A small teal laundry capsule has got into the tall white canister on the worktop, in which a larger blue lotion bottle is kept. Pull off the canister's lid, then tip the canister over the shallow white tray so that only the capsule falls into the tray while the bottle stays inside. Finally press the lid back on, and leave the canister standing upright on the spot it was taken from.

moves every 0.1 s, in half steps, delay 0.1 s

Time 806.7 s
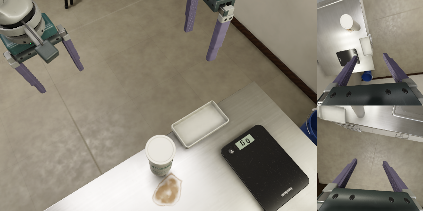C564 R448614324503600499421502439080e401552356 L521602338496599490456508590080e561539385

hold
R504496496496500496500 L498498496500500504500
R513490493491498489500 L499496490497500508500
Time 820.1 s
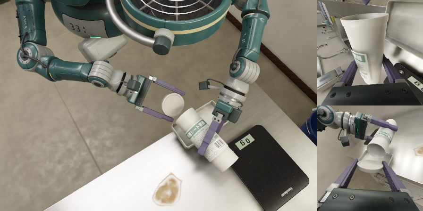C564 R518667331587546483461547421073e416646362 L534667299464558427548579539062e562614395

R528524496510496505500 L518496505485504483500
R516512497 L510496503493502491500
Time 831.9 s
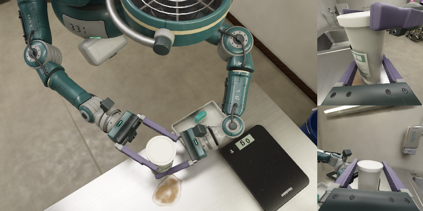C564 R506641289582485445445500417073e417644361 L496669289412533466464499593062e552632363

R498502500
hold
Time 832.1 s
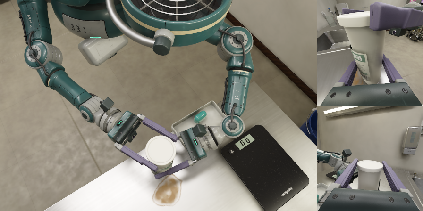C564 R506642289582484445444500417079e417644361 L495669290412533466464499593067e552631362

R500500500
hold
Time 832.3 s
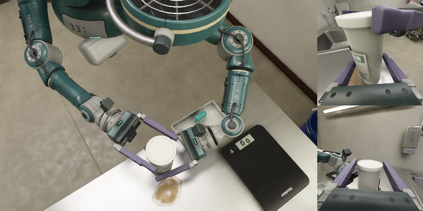C564 R506641289582485445444500417080e417644361 L495669290412534466464499593080e552631363

hold
R498502502 L504500502
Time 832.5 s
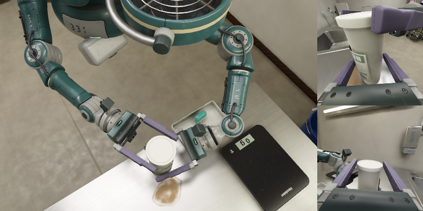C564 R506641289582485445444500417080e417644361 L495669290412534466464499593080e552631363

R485504511 L517494507
R468506521 L535486513
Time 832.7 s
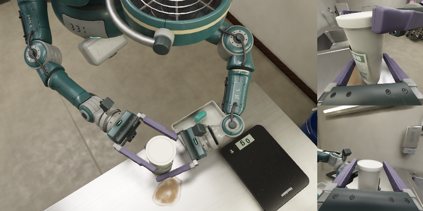C564 R505642290582485445444500417080e415645362 L497669290412534466464499593080e553631363

R451508532 L552478520
R443506537 L564472525
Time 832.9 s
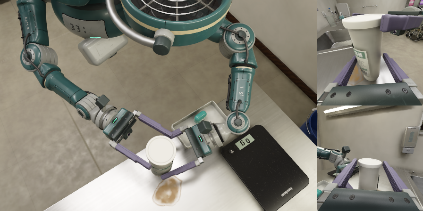C564 R501642292582485445444500417080e412648362 L500667291412534466464499593080e553630364

R436502543 L568466526
R438498543 L564464525
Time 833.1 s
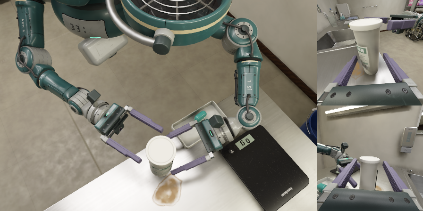C564 R494643297582485444444500417080e402655366 L509663295412534466463499593080e556628369

R449496536 L552468520
R464496527 L539476515
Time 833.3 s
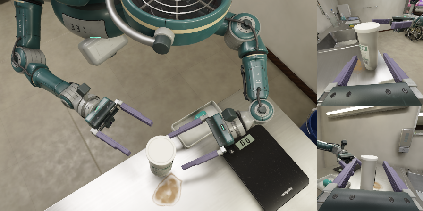C564 R488642301582485444444500417080e396659369 L515660297412534466463499593080e557627371

R481498514 L521486508
hold
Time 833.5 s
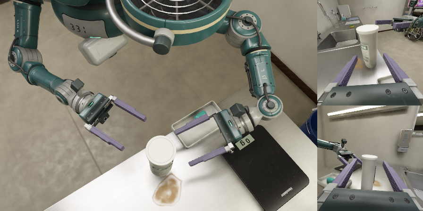C564 R485642303582485445444500417080e393660371 L517658298412534466464499593080e558626372

R500500500
hold
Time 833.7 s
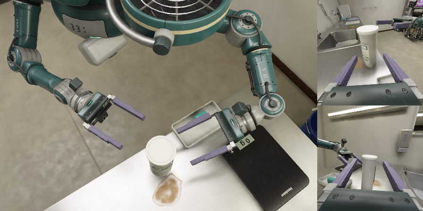C564 R485642303582485445444500417080e393660371 L518658298412534466464499593080e558626372

hold
hold
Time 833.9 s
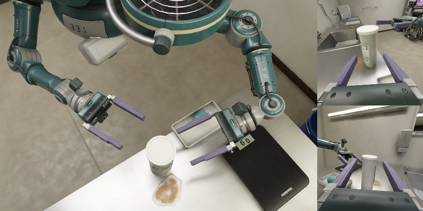C564 R485642303582485445444500417080e393660371 L517658298412534466464499593080e557626372

hold
hold
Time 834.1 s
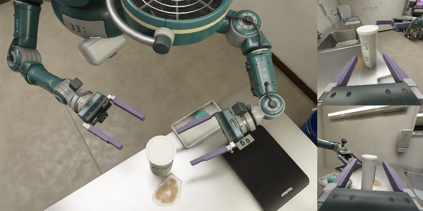C564 R485642303582485445444500417080e393660371 L517658298412534466464499593080e557626372

hold
hold
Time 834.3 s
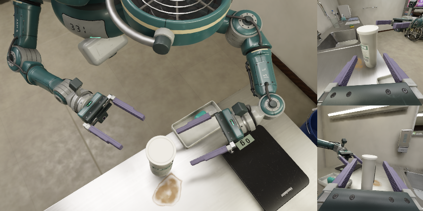C564 R485642303582485445444500417080e393660371 L517658298412534466464499593080e557626372

done
